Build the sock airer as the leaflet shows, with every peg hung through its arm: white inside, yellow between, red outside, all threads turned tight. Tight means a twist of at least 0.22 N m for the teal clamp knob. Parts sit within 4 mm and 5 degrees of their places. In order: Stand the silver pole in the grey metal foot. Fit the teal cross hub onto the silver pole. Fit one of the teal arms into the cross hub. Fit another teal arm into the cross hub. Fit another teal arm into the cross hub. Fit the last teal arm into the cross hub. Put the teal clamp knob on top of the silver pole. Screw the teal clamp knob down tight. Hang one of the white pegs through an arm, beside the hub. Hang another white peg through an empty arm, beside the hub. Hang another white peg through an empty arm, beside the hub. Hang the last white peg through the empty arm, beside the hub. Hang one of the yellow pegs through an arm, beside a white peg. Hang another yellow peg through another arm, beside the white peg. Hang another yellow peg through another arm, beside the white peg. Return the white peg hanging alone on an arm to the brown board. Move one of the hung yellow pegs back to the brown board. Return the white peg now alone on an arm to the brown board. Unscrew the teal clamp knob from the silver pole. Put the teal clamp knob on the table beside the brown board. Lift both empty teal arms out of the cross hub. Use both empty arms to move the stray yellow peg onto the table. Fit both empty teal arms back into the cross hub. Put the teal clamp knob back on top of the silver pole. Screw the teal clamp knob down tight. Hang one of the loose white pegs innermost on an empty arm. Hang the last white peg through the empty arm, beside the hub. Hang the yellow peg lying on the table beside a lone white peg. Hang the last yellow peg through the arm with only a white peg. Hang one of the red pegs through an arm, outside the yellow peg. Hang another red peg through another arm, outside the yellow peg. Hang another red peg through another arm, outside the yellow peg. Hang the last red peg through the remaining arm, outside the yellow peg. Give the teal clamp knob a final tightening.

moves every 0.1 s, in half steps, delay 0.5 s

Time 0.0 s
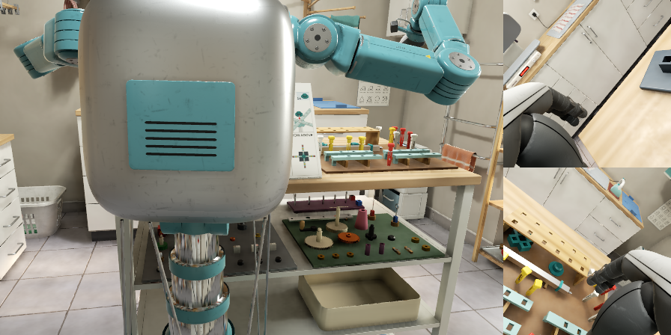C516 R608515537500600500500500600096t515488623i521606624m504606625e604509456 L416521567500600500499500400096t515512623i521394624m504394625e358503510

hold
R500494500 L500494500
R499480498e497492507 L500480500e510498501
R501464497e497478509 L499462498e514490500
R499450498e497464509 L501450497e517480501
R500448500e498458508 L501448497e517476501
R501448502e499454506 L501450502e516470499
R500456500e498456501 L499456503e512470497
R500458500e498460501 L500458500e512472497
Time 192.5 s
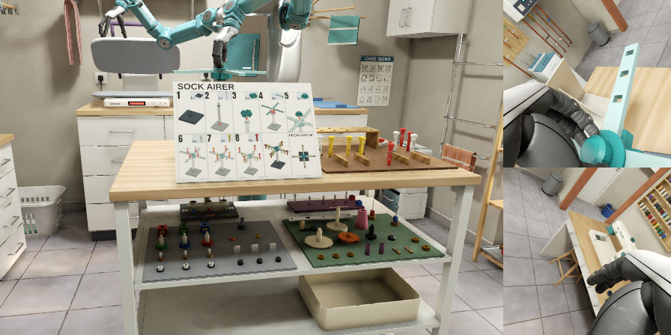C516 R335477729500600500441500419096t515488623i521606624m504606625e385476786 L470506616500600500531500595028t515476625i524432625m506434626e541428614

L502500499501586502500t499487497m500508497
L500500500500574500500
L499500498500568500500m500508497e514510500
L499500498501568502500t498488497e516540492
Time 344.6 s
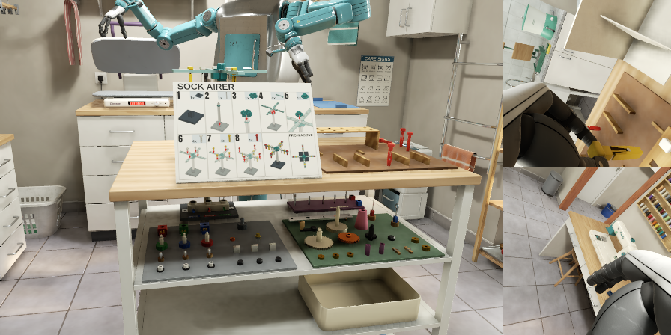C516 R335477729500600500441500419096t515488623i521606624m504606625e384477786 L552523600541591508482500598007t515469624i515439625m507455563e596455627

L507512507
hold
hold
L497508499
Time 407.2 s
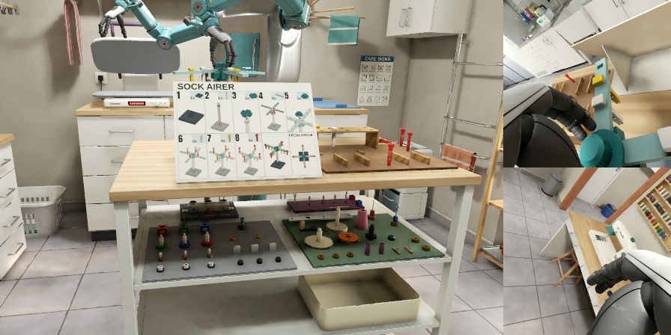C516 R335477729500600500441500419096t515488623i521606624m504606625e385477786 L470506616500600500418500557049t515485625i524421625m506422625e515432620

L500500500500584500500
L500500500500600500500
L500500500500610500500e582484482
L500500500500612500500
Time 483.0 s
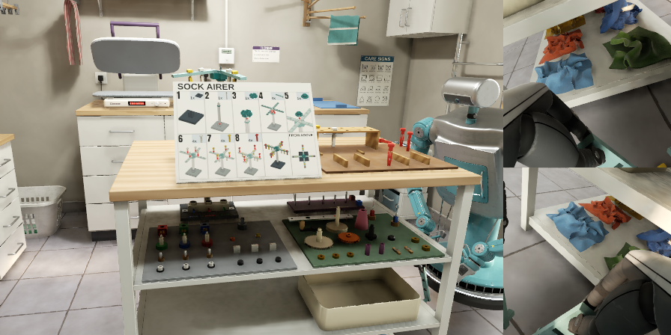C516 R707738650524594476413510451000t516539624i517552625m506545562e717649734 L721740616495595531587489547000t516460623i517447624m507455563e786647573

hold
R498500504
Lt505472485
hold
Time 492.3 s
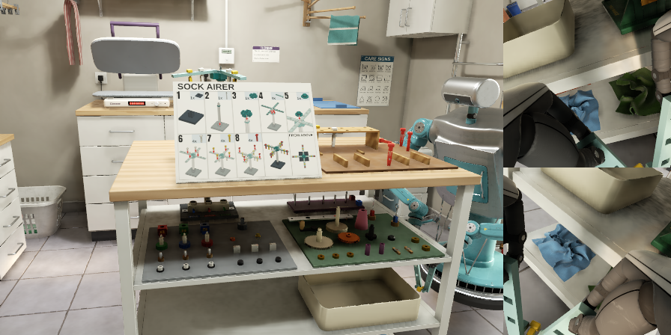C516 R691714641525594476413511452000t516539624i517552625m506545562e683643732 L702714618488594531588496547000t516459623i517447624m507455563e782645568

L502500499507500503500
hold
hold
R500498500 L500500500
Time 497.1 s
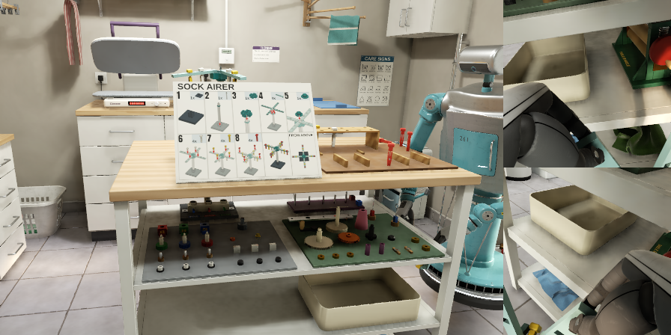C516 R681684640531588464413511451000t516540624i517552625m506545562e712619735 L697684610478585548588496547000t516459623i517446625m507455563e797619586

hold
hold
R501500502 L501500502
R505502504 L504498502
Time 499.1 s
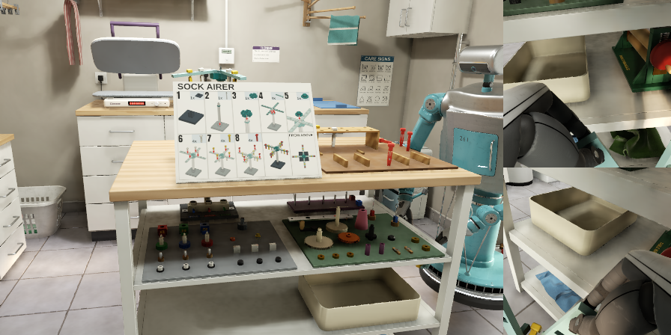C516 R681684642533586462414511451000t516540624i517552625m506545562e711618737 L698683609477583551588496547000t516459623i516446625m507455563e798618583

R500450500e511458498 L500450500501500502500e506458508
R500446500e510458501 L500446500e506456508
R500448500e509458499 L500448500e504458507
R500454500e508458497 L500454500500500500500e501458504
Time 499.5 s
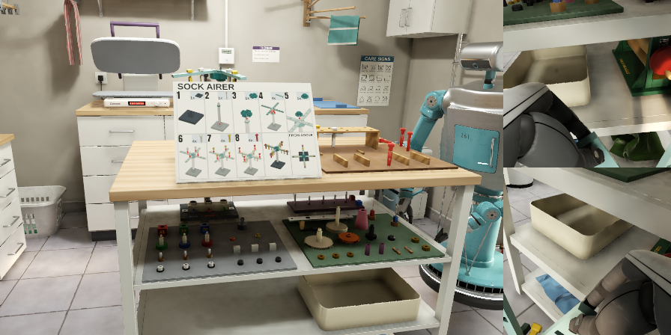C516 R681679642533586461414511451000t516540624i517552625m506545562e712615737 L697678609476583551588496547000t516459623i516446625m507455563e798615584

R500458500e506458498 L500458500e501458504
R500460500e505458497 L500460500e499458506
R500460500e505458497 L500458500e499458506
R500456500e506458498 L500456500e501458504
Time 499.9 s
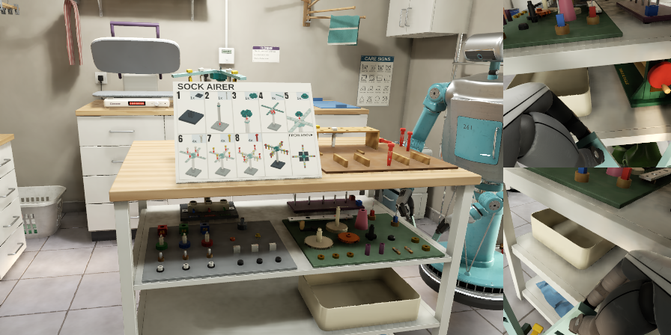C516 R681668642532586461414510451000t516540624i517552625m506545562e715606737 L697667609476583551588497547000t516459623i516446625m507455563e799606586

R500456500e506458498 L500458500e499458503
R500460500e505458497 L500460500e498458504
R500462500e505458497 L498460501e498458504
R502456499e503458498 L500458500e501458504
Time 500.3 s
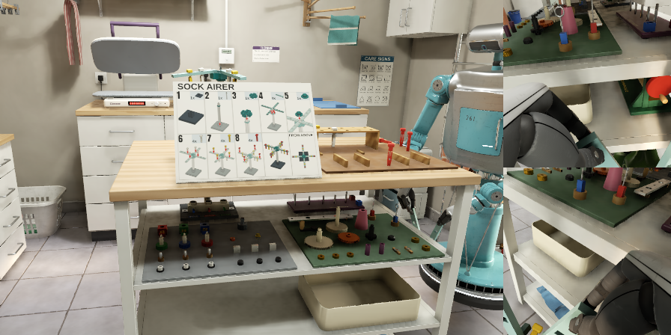C516 R681659642533586461414510451000t516540624i517552625m506545562e716597736 L697658609476583551588497547000t516459623i516446625m507455563e799597587

R500458500e503458498 L501458502e501458504
R500460500e505458497 L501460502e501458504
R500458500e505458497 L500460500e501458504
R500458500e505458497 L500460500e498458504
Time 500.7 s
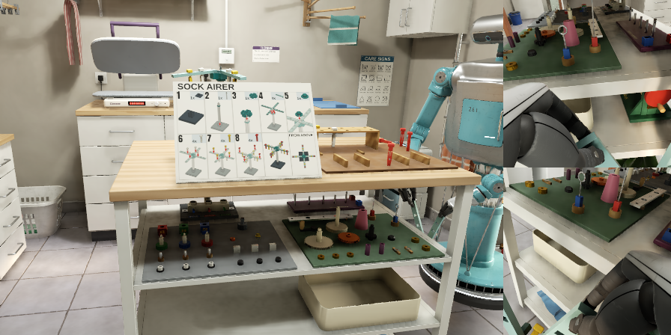C516 R681651642533586461414511451000t516540624i517552625m506545562e717589735 L697650609476583551588497547000t516459623i516446625m507455563e799588588

R500458500e505456497 L500458500e499456503
R502458499e505456497 L500456500e501456504
R502458499e503456498 L500456500e499456506
R501460502e503456498 L501460502e499456506
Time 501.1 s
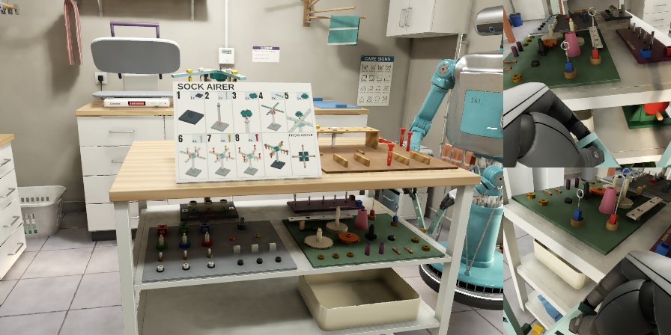C516 R681642642533586461414510451000t516540624i517552625m506545562e718580735 L697641609476583551588497547000t516459623i516446625m507455563e799579589

R500458500e505456497 L501460502e498456504
R500458500e505456497 L500458500e498456504
R500458500e505456497 L500458500e498456504
R501458502e505456497 L500458500e499456506
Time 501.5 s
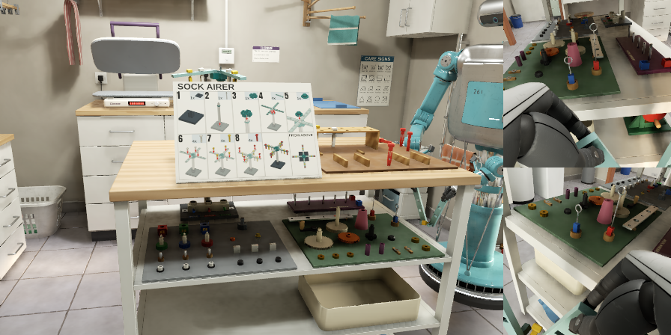C516 R681633641533586461414510451000t516540624i517553625m506545562e719571734 L697632609476583551588497547000t516459623i516446625m507455563e799570590

R502458499499500498500e507456496 L501458502502500499500e499456506
R502462499e506458494 L501462502e497456507
R500470500e504458492 L500470500e494458506
R501480502e506472494 L500480500e496470505
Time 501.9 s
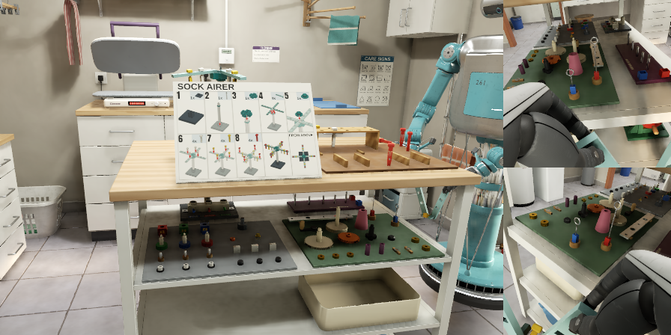C516 R681624642533586461414510451000t516540624i517553625m506545562e720561733 L697623609476583551588497547000t516459623i516446625m507455563e799561591

R500488500e505488497 L500488500e499486506
R500496500 Le501500504
R500498500 L500498500
hold
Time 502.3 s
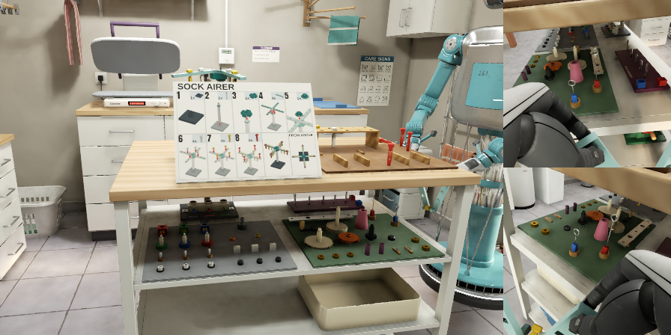C516 R681616642533586461414511451000t516540624i517552625m506545562e722552732 L698615609476583551588496547000t516459623i516446625m507455563e799552592

hold
Li505525487
hold
hold
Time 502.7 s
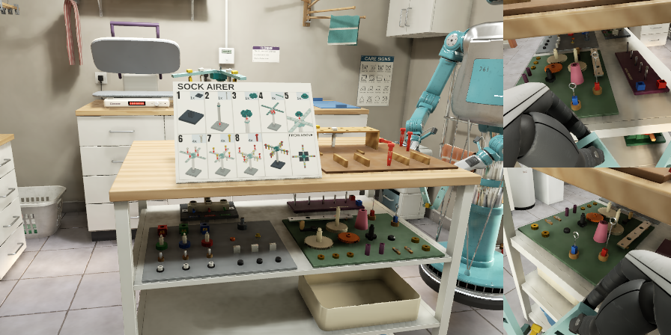C516 R681614642533586461414511451000t516540624i517552625m506545562e723548731 L698613609477583551588496547000t516459623i516446625m507455563e798548593

hold
hold
hold
hold
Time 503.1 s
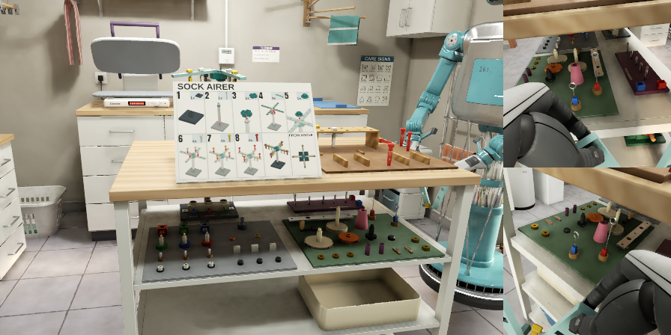C516 R681614642533586461414511451000t516540624i517553625m506545562e723548732 L698613609476583551588496547000t516459623i516446625m507455563e799548593

R500498500 L498502501
hold
R502498499
L500498500
hold
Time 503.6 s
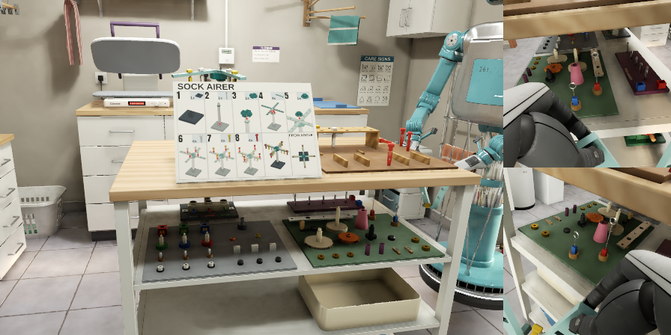C516 R681614642533586461414511451000t516540624i517553625m506545562e723548732 L698613609476583551588496547000t516459623i517446625m507455563e799548593

hold
hold
hold
R499496498 L500498500
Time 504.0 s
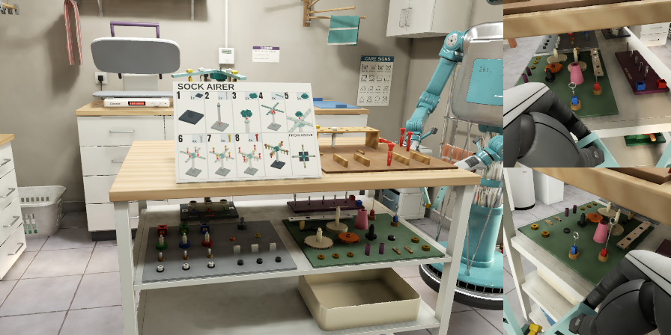C516 R681614642533586461414511451000t516540624i517552625m506545562e723548732 L698614609477583551588496547000t516459623i517446625m507455563e798548594

R499492498e501494497 L500492500e500492500
R500484500e505484497 L500484500e499484503
R501476502e505476497 L498474501e499474506
R500468500e505468497 L499468503e501468504
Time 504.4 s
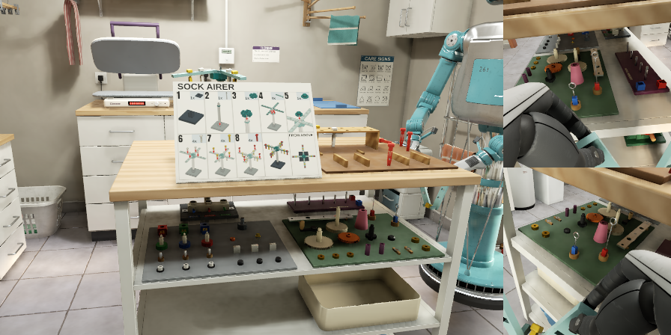C516 R681614642533586461414511451000t516540624i517552625m506545562e723548732 L698613609476583551588496547000t516459623i517446625m507455563e798548594

R500460500e502462496 L501460502t505476489e501462504
R500454500e503458498 L500454500e502458503
R500448500e504456499 L500448500e504456502
R500446500e504456499 L500448500e504456502
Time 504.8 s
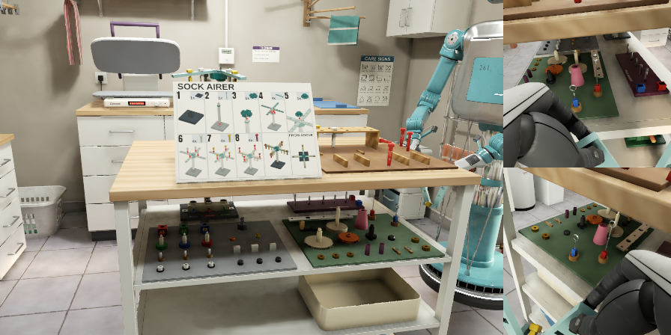C516 R681611642533586461414511451000t516540624i517552625m506545562e723547731 L698611609476583551588496547000t516459623i517446625m507455563e799546594

R500452500e503456498 L500452500e502456503
R500458500e501456497 L500458500e499456503
R500460500e501456497 L500460500e499456503
R502458499e502456499 L500458500e500456500
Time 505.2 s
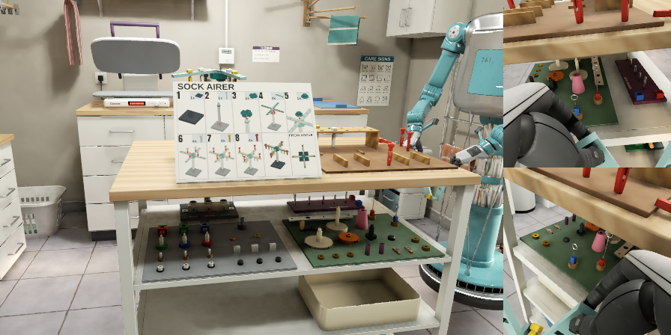C516 R681602642533586461414511451000t516540624i517553625m506545562e724539731 L697602609476583551588496547000t516459623i517447625m507455563e799539595

R502456499e503458498 L500456500e501456502
R500454500e503458498 L500454500e501458502
R500458500e502458499 L501456502e501458502
R500460500e501458497 L501460502e498458501
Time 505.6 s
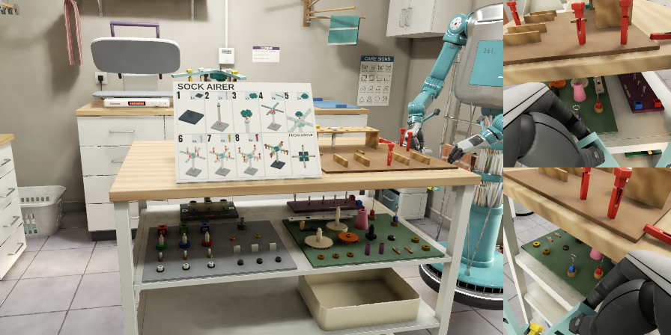C516 R681592642533586461414511451000t515540624i517552625m506545562e725530731 L698592609476583551588496547000t516459623i517447624m507455563e799529595

R500462500e501458497 L500462500e498458501
R500460500e501458497 L500460500e498458501
R500456500e502458499 L498456501e501458502
R500456500e502458499 L498456501e499458503
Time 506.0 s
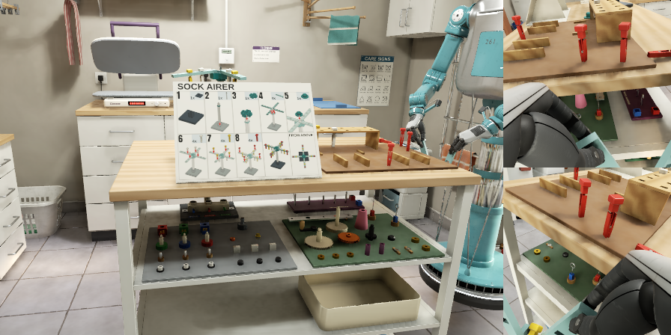C516 R681583642533586461414511451000t515540624i517553625m506545562e726521730 L697583609476583551588496547000t516459623i517447624m507455563e799520596

R503460501e502458499 L500458500e499458503
R503458501e502456499 L501458502e501458502
R500458500e501456497 L501458502e500456500
R500458500e501456497 L500456500e500456500
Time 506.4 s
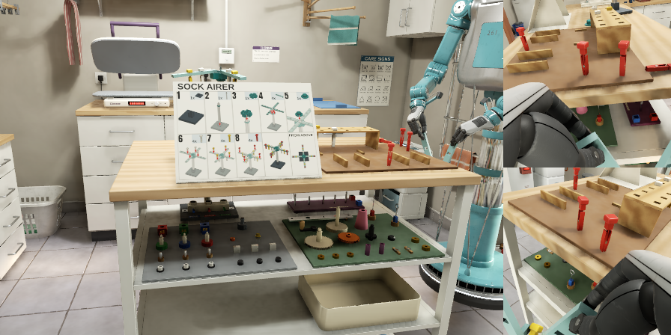C516 R681574642533586461414511451000t515540624i517552625m506545562e726512730 L698574609476583551588496547000t516459623i517447624m507455563e799511596

R500456500e500456500 L500456500e500456500
R500456500e502456499 L500456500e501456502
R500458500e501456497 L500456500e499456503
R500456500e502456499 L500456500e498456501
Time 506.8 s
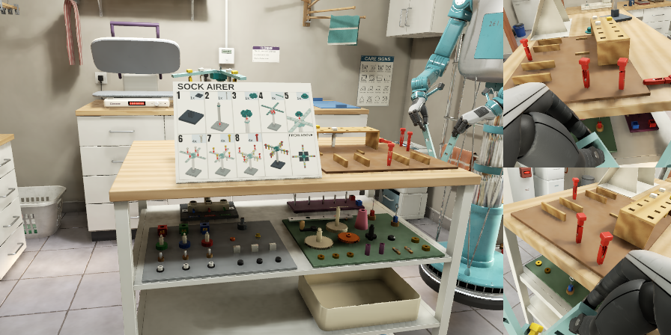C516 R681565642533586461414511451000t515540624i517552625m506545562e727503730 L698565609476583551588496547000t516459623i517447624m507455563e799503597

R500454500e502456499 L500456500e500456500
R500454500e502456499 L500456500e500456500
R502456499e502456499 L500456500e501456502
R502458499e501456497 L500458500e499458503
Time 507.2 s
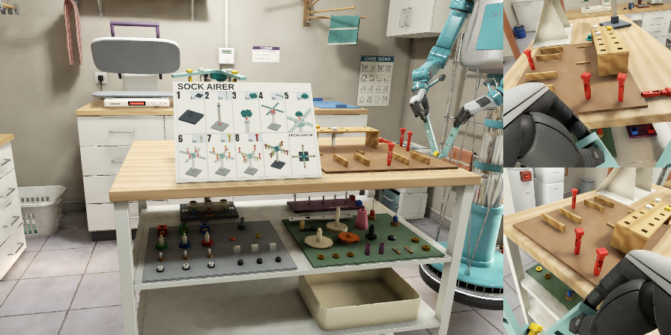C516 R681556642533586461414511451000t515540624i517552625m506545562e727494729 L698556609476583551588496547000t516459623i517447624m507455563e799493597

R500458500e501458497 L500456500e499458503
R500460500e501458497 L500458500e498458501
R500464500e501458494 L500464500e497458502
R500472500e501462494 L500472500e494462502
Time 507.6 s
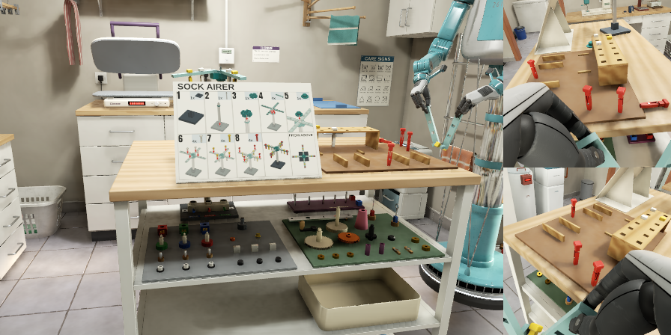C516 R681547642533586461414511451000t515540624i517552625m506545562e727485729 L698547609476583551588496547000t516459623i517447624m507455563e799484597

R500480500e501474494 L498480501e497474502
R500490500e501488497 L498490501e498488501
Le501498502
hold
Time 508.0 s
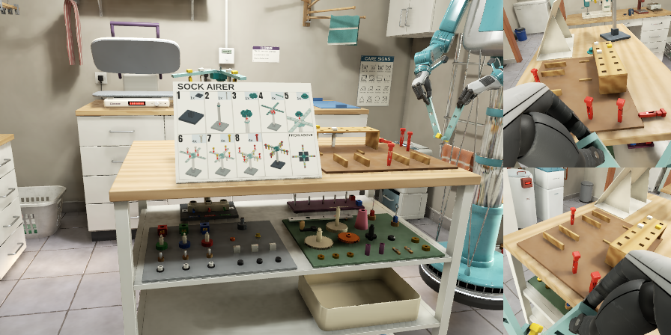C516 R681538642533586461414511451000t515540624i517552625m506545562e727475729 L698538609477583551588496547000t516459623i517447624m507455563e799475598

L501498502
hold
hold
hold
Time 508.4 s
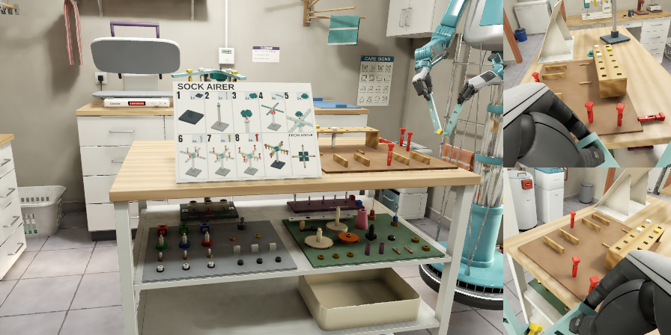C516 R681535642533586461414511451000t515540624i517553625m506545562e728470728 L697535609476583551588496547000t516459623i517447624m507455563e798469598

Re491498504
R502500499 L500498500
R502502499e487496506
L500498500
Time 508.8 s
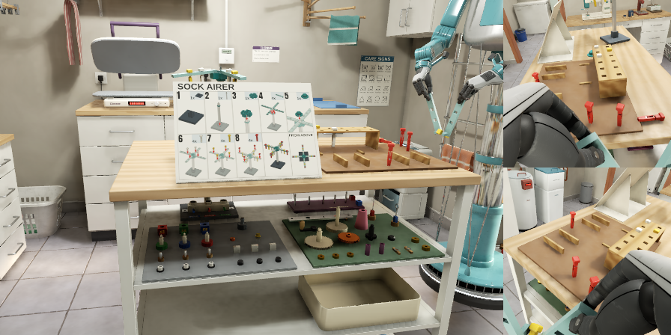C516 R681535642533586461414511451000t515540624i517552625m506545562e728470728 L698535609476583551588496547000t516459623i517447624m507455563e798469599

hold
hold
hold
hold
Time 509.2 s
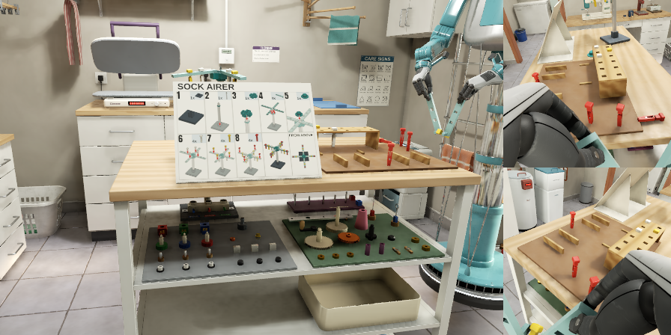C516 R681535642533586461414511451000t515540624i517553625m506545562e727470728 L698535609476583551588496547000t516459623i517447624m507455563e798469599

hold
hold
hold
hold
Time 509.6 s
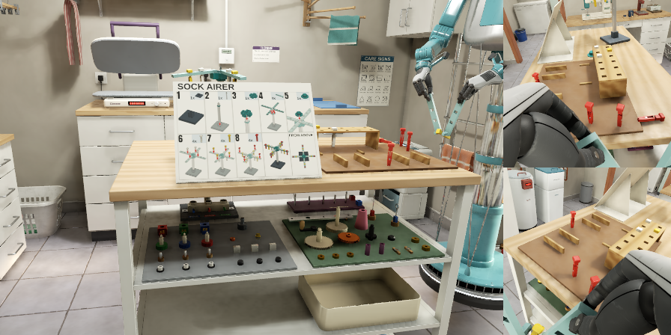C516 R681535642533586461414511451000t515540624i517553625m506545562e726469729 L698534609476583551588496547000t516459623i517447624m507455563e798469599

hold
B503495500
B508485500
B514474500
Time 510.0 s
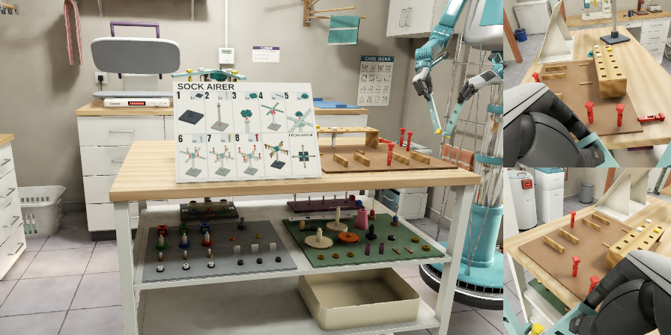C516 R681535642533586461414511451000t515540624i517553625m506545562e726469729 L698534609476583551588496547000t516459623i517447624m507455563e798469599

B520465500
B525457500
B528450500
B530446500
B532445500
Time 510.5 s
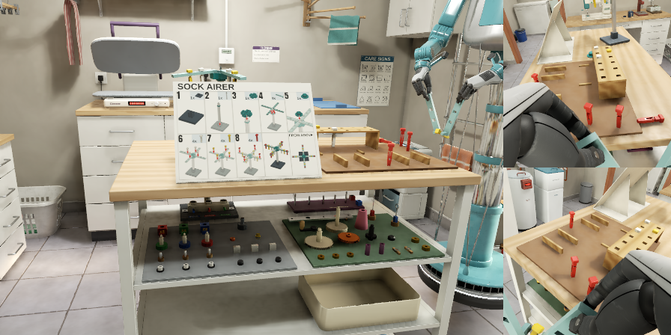C516 R680535643533586461414511451000t515540624i517553625m506545562e723469731 L696534610476582551588496547000t516459623i517447624m507455563e796469600

B532445500
L498500501 B530447500
B527451500
B524457500
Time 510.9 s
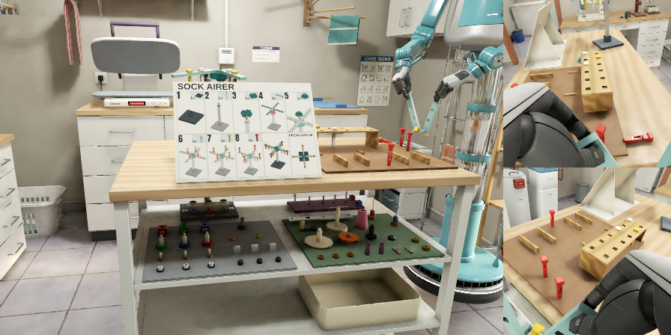C516 R661535654533586461414511451000t515540624i517553625m506545562e706469742 L677534622476583551588496547000t516459623i517447624m507455563e778469611

Li505526486 B520465500
B515474500
R502498496 B509484500
hold
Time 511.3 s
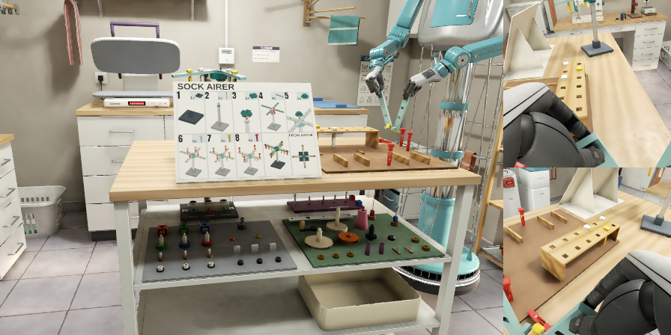C516 R637535669533586461414511451000t515540624i517553625m506545562e682469757 L653534637477583551588496547000t516459623i517447624m507455563e754469626

hold
hold
hold
hold
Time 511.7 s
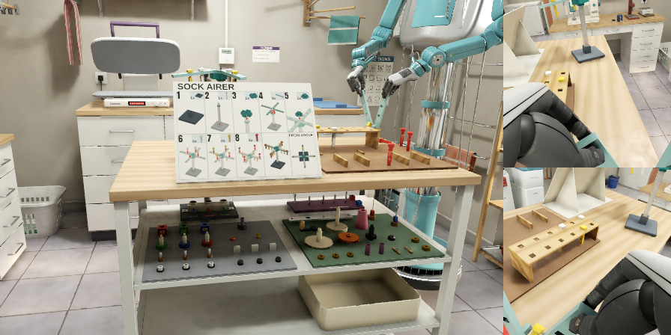C516 R621535679533586461414511451000t515540624i517553625m506545562e666469766 L637534647477583551588496547000t516460623i517447624m507455563e739469636

hold
hold
hold
hold
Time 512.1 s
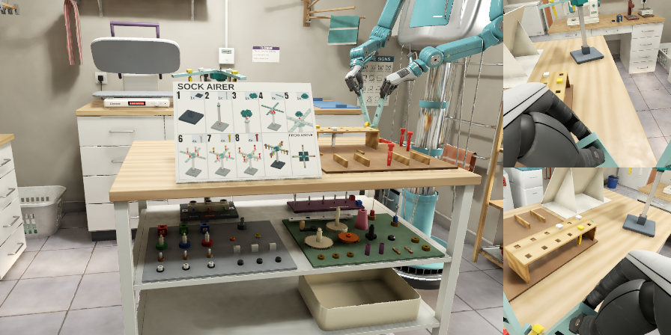C516 R621535679533586461414511451000t515540624i517553625m506545562e665469767 L637534647476583551588496547000t516460623i517447624m507455563e738469637

hold
hold
hold
hold
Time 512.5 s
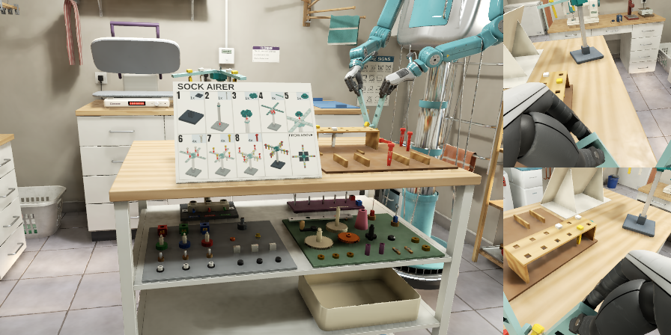C516 R620535680533586461414511451000t515540624i517553625m506545562e665469767 L636534648477583551588496547000t516460623i517447624m507455563e737469637

R499502498t506531483i505477489 L499502498
R496504498 L496504498
R493508497 L493508497
R492512496 L491514497
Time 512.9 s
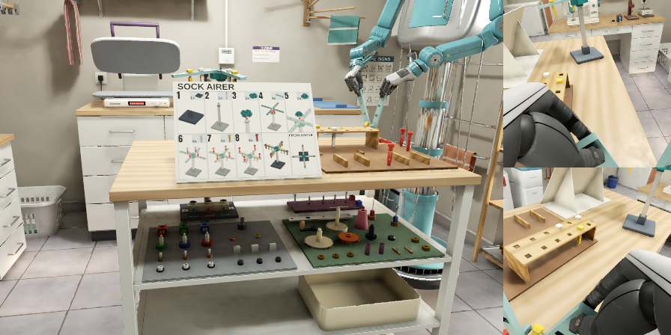C516 R620535680533586461414511451000t515540624i517553625m506545562e665469767 L637534648476583551588496547000t516460623i517447624m507455563e737469637

R487518492 L487520494
R483522489 L482522491
R479526487 L481528489
R478530488 L478528488
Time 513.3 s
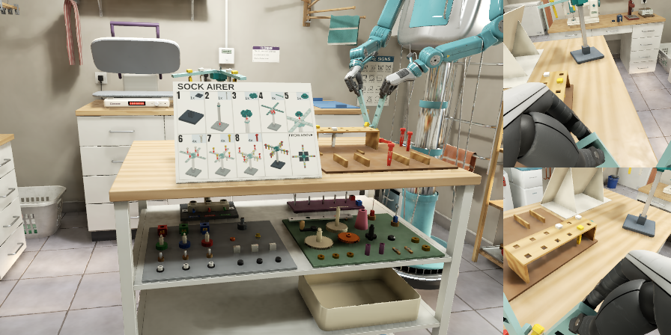C516 R620536680533586461414511451000t516540624i517552625m506545562e664469767 L636535647476583551588496547000t516460623i517447624m507455563e737469637

R481528489 L479528490
R483524489 L482524491
R486520493 L486520490
R488516493 L488516493
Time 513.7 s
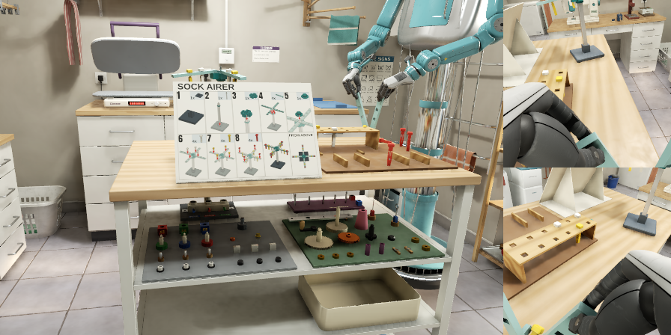C516 R617539678533586461414511451000t516540624i517552625m506545562e662468763 L634539646476583551588496547000t516460623i517447624m507455563e732468636

R492510496 L492510496
R495506496 L496506498
hold
R500500500 L498500501
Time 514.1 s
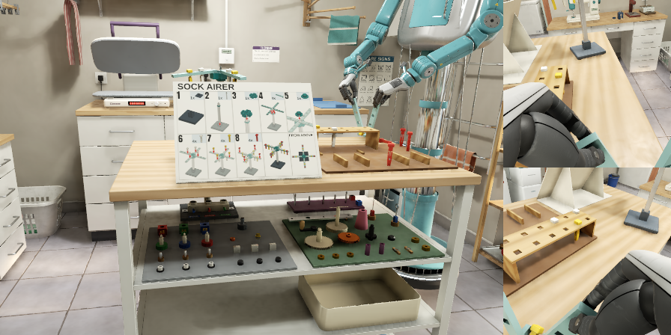C516 R613545676533586461414511451000t516540624i517552625m506545562e657466756 L629544644476583551588496547000t516460623i517447624m507455563e722465635

hold
hold
hold
R498498504 L504498495
